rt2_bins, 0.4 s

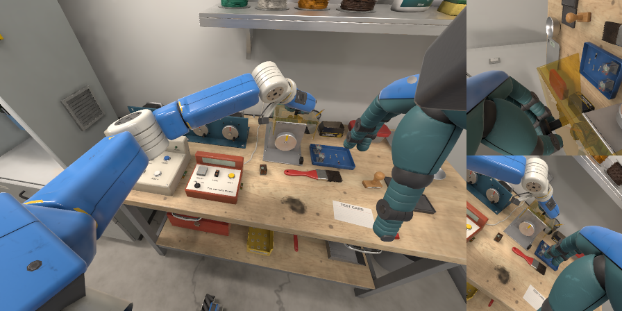R 295 -92 1336, 0 0 -100, 100 0 0, 96, tips 15 -12 123, 21 106 124, 4 106 125. L 722 -56 1164, 75 5 -66, -6 100 0, 5, tips 16 -35 124, 21 -56 125, 5 -52 126. Base. Camera 137 19 1492, 69 17 -70, 24 -97 0

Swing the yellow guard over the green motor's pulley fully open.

0 128 128 128 128 128 128 0 128 128 128 128 128 128 128 128 128 143 129 136 128 130 127 255 127 128 128 128 128 128 128 128 128 128 128 128
